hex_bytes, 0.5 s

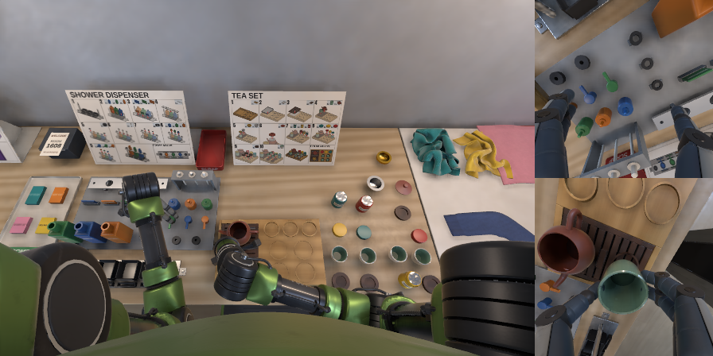R -96 767 125, 0 100 0, 46 0 -89, 48, tips 0 -35 144, 12 30 147, -12 31 146. L -371 777 306, 0 100 0, -82 0 57, 126, tips 0 75 145, 12 -74 146, -12 -74 146. Base. Head 0 62. Camera 1694, 0 88 47, 100 0 0

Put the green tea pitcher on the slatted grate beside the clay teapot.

81480C86D800800800BD0800800800800800800800800800800800800800800800000800800800800800800800800800800800800800800
